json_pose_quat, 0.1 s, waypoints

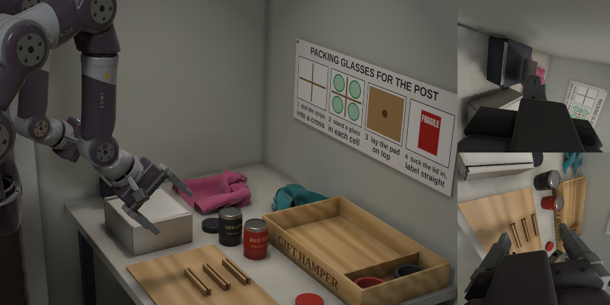R 449 -97 162, 66 2 -75, 75 -1 66, 94. L 443 295 164, 81 27 -51, 54 -1 84, 0. Base. Camera -139 -1389 838, 46 81 -36, 87 -49 1
{"right": {"position": [0.449, -0.097, 0.162], "rotation": [0.245, 0.662, 0.660, 0.258], "gripper": 0.094}, "left": {"position": [0.443, 0.295, 0.164], "rotation": [0.251, 0.569, 0.657, 0.425], "gripper": 0.000}, "base": [0.000, 0.000, 0.000]}

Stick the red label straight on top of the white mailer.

{"right": {"position": [0.449, -0.098, 0.162]}, "left": {"position": [0.446, 0.256, 0.183], "rotation": [0.241, 0.572, 0.661, 0.422]}}
